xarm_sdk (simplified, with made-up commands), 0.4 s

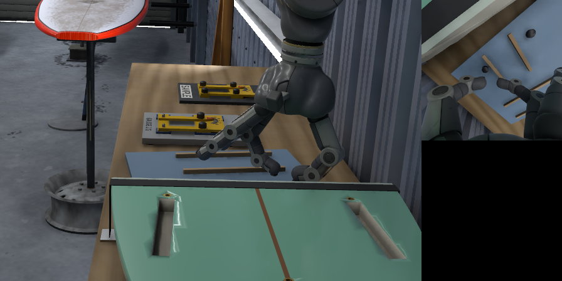R 621 107 49, -5 3 -100, -86 51 5, 19, tips 0 -23 158, 30 125 157, 0 20 160, -30 125 157. Camera 467 -882 414, 4 95 -30, 100 -3 5
arm.set_servo_cartesian([621.4, 107.3, 49.4, 176.9, 0.1, -120.6])
arm.set_gripper_position(107)
arm.move_thumb(0.0, -22.7, 157.9)
arm.move_index(30.3, 125.0, 156.7)
arm.move_middle(0.0, 19.7, 160.1)
arm.move_ring(-30.3, 124.6, 156.9)

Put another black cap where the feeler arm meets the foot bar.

arm.set_servo_cartesian([627.3, 92.9, 36.4, 176.9, 0.1, -120.1])
arm.move_thumb(0.0, -22.6, 157.9)
arm.move_index(30.3, 125.1, 156.9)
arm.move_middle(0.0, 19.9, 160.0)
arm.move_ring(-30.3, 124.2, 157.2)
